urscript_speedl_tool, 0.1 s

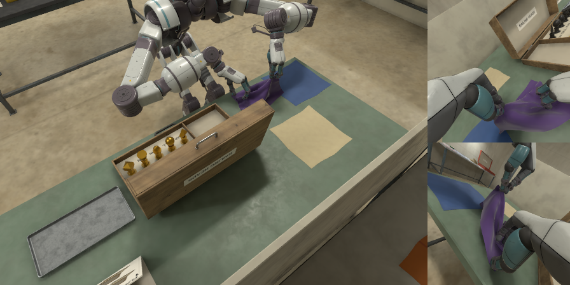R 97 1028 1108, 19 98 -11, 84 -22 -49, 44, tips 21 26 153, 30 89 155, 6 90 155. L 255 907 1102, 0 100 -2, -19 2 98, 0, tips 20 -47 154, 29 -58 153, 5 -60 154. Base. Camera 1056, -3 79 61, 100 4 0

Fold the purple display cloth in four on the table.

speedl(in_tool([0.009, -0.006, -0.007, -0.04, 0.08, -0.29]), a=5) # right
rq_move(144) # right
set_thumb([0.000, 0.000, 0.000]) # right
set_index([0.000, 0.000, 0.000]) # right
set_middle([0.000, 0.000, 0.000]) # right
speedl(in_tool([0.003, -0.005, 0.014, 0.00, 0.00, 0.00]), a=5) # left
rq_move(255) # left
set_thumb([0.000, 0.000, 0.000]) # left
set_index([0.000, 0.000, 0.000]) # left
set_middle([0.000, 0.000, 0.000]) # left
set_base([0.000, 0.000, 0.00])
